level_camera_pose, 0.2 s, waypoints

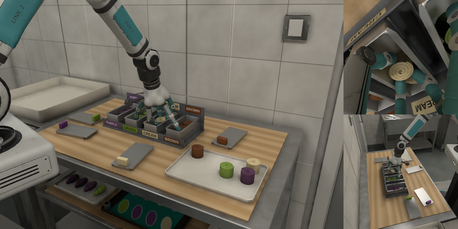R -51 430 983, 15 96 23, 52 -27 81, 34, tips 0 -24 146, 93 -31 143, 15 21 146, -15 20 145, -101 -33 139. Base. Camera 492, -1 39 92, 100 2 0
R487608496515596523552473581034t500500500i500500500m500500500r500500500l500500500 B500500500

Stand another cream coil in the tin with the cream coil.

R487608496514596523552473581036t500499500m501501500r498502500
